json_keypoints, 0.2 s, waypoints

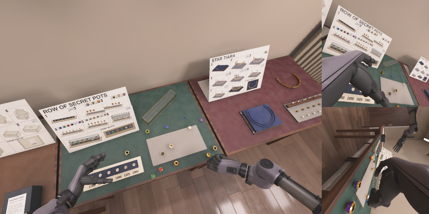R 291 -329 74, 80 6 -59, 0 99 10, 20, tips 16 22 108, 23 71 109, 5 43 74, -11 40 66, -27 38 59. L 369 170 237, 9 -90 -43, -95 -20 22, 96, tips 15 12 123, 26 -105 124, 5 -106 125, -16 -106 122, -40 -102 103. Base. Head -17 60. Camera 223 -20 877, 47 -15 -87, -30 -96 0
{"right": {"points": [195.2, -336.7, 145.7, 291.5, -348.9, 72.4, 291.4, -309.2, 76.5], "thumb": [15.7, 22.0, 108.2], "index": [23.1, 70.6, 109.2], "middle": [5.0, 43.4, 74.3], "ring": [-11.3, 40.2, 65.8], "little": [-27.0, 37.6, 59.3]}, "left": {"points": [358.4, 277.9, 288.5, 313.2, 158.7, 249.6, 423.9, 181.7, 223.6], "thumb": [15.1, 12.0, 123.1], "index": [25.9, -105.4, 124.4], "middle": [5.0, -106.2, 125.3], "ring": [-16.1, -106.3, 121.7], "little": [-39.7, -102.0, 103.2]}, "base": [0.0, 0.0, 0.000], "head": [-0.300, 1.050]}

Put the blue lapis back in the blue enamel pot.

{"right": {"points": [192.0, -336.8, 149.7, 288.3, -349.5, 76.3, 288.3, -308.7, 80.6], "thumb": [15.8, 21.9, 108.2], "index": [23.5, 70.5, 109.2], "middle": [5.0, 44.2, 73.0], "ring": [-11.5, 40.0, 65.5], "little": [-27.3, 37.7, 59.5]}, "left": {"points": [358.5, 277.8, 289.7, 313.3, 158.7, 250.5, 423.9, 181.8, 224.5], "thumb": [15.0, 11.9, 123.1]}, "base": [0.1, -0.1, 0.000]}
